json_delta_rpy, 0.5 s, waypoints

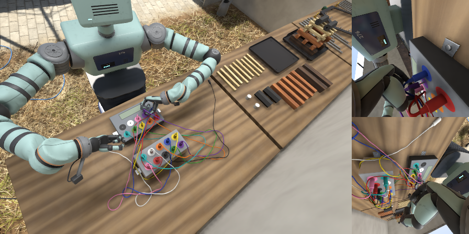R 592 -108 1029, 41 91 -10, -68 24 -70, 10, tips 14 23 90, 15 56 91, 6 36 62. L 438 19 890, 37 -76 -53, 90 43 0, 1, tips 12 -29 90, 15 -47 92, 5 -38 53. Base. Camera 796 -108 1584, -35 33 -88, 47 87 14

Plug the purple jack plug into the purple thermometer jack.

{"right": {"position": {"x": 0.3, "y": 0.1, "z": 0.2}, "grip": 0.14, "thumb": {"thumb_x": -0.1, "thumb_y": 0.2, "thumb_z": -0.4}, "index": {"index_x": -0.6, "index_y": 0.6, "index_z": -0.2}, "middle": {"middle_x": 0.0, "middle_y": 0.0, "middle_z": 0.1}}, "left": {"position": {"x": 0.7, "y": 0.6, "z": 6.6}, "rotation": {"roll": -2.9, "pitch": 2.2, "yaw": -0.1}, "grip": 0.00, "thumb": {"thumb_x": 4.7, "thumb_y": -17.5, "thumb_z": -10.5}, "index": {"index_x": 4.3, "index_y": 18.0, "index_z": -12.0}, "middle": {"middle_x": 0.0, "middle_y": 0.0, "middle_z": 0.1}}, "base": {"forward": 0.0, "left": -0.2, "turn_left": 0.0}}
